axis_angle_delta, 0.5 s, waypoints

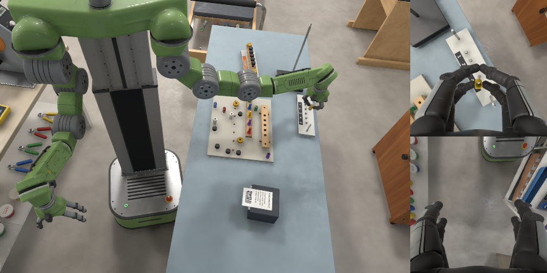R 422 -263 62, 0 0 -100, 0 100 0, 126, tips 18 -74 147, 18 74 147, -18 74 147, -18 -74 147. L 65 852 119, -23 26 -94, 76 65 0, 0, tips 18 8 146, 18 -5 146, -18 -14 146, -18 14 146. Base. Camera 885 129 1143, -56 14 -82, 18 98 5

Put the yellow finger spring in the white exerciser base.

right position: 0.0 0.0 0.0; index: 0.0 0.0 0.0; middle: 0.0 0.0 0.0; ring: 0.0 0.0 0.0
left position: 0.3 0.3 -3.8; rotation: -0.04 -0.62 -0.78 0.5; gripper: 0.1; thumb: 0.0 -0.2 -0.1; index: 0.0 0.3 -0.1; middle: 0.0 0.5 -0.2; ring: 0.0 -0.6 -0.2
base: 0.0 0.0 0.0
